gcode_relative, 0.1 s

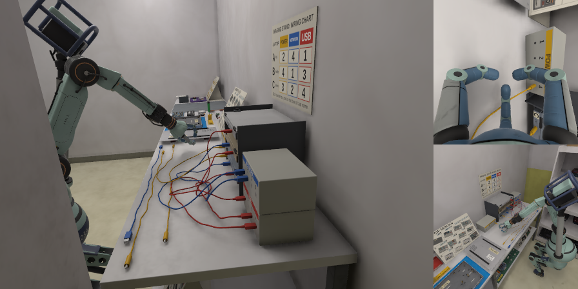R 525 319 65, 63 37 -68, 75 -52 41, 26, tips 0 -21 133, 18 11 133, -18 11 133. Base. Camera 536 -974 448, 8 95 -31, 99 -10 -6

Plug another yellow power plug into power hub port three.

G91 G1 X-11.4 Y9.3 Z0.2 A-0.1 B0.2 C5.9 S26.7
